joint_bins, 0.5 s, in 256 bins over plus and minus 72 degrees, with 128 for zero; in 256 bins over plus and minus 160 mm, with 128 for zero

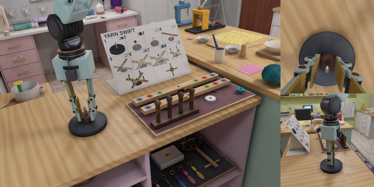R joints -23 54 83 0 44 53, 866 349 54, 0 0 -100, -50 -87 0, 36. Torso joints 147. Camera 69 482 555, 79 -37 -49, -46 -88 -8

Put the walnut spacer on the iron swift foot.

128 128 128 128 128 128 83 128
